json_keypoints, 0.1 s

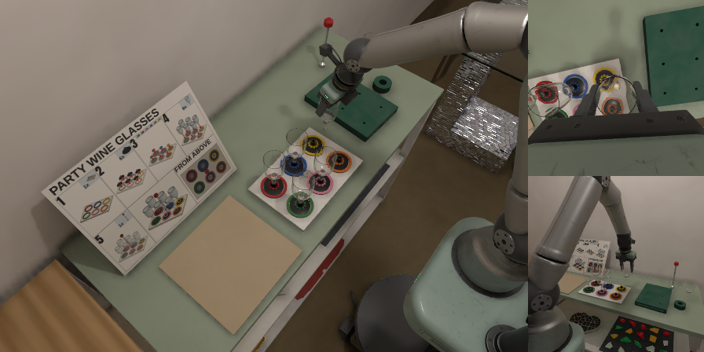R 574 -96 166, 27 -4 -96, -13 -99 0, 54. Camera 232 568 976, 35 -40 -85, -76 -65 -1
{"arm": {"points": [541.0, -91.1, 281.1, 578.5, -59.4, 165.6, 569.0, -132.4, 165.9]}}

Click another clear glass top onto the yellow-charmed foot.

{"arm": {"points": [549.7, -60.6, 276.9, 586.5, -35.1, 161.8, 580.0, -93.2, 161.7]}}
